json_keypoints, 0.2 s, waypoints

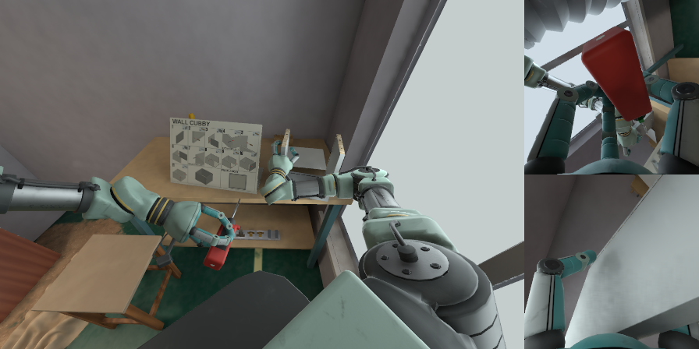R 563 -481 980, 68 -73 5, 73 67 -12, 50, tips 0 -33 147, 29 17 147, -28 16 147. L 336 -115 978, -51 -67 -53, 24 48 -84, 26, tips 0 46 145, 10 -6 141, 2 -5 143. Base. Head -34 40. Camera 96 -50 1378, 63 -43 -65, -57 -82 0
{"right": {"points": [482.1, -392.6, 973.3, 537.6, -504.1, 983.9, 589.1, -457.3, 975.8], "thumb": [0.0, -32.8, 146.6], "index": [29.1, 16.6, 146.6], "middle": [-28.4, 16.3, 146.7]}, "left": {"points": [397.5, -33.8, 1041.3, 341.4, -103.8, 958.4, 330.2, -125.7, 997.1], "thumb": [0.0, 46.2, 144.9], "index": [9.8, -6.1, 140.7], "middle": [1.5, -4.8, 143.4]}, "base": [0.0, 0.0, 0.000], "head": [-0.602, 0.702]}

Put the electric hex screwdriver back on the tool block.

{"right": {"points": [478.3, -388.6, 976.6, 533.6, -500.6, 980.8, 585.1, -453.4, 978.5], "thumb": [0.0, -32.8, 147.2], "index": [29.6, 16.7, 146.8], "middle": [-28.9, 16.9, 147.0]}, "left": {"points": [397.4, -33.6, 1042.0, 342.6, -101.2, 954.8, 328.9, -127.8, 1001.8], "thumb": [0.0, -4.8, 122.1], "index": [-25.3, 15.1, 102.9], "middle": [38.0, 21.3, 88.6]}, "base": [0.2, -0.1, 0.000]}
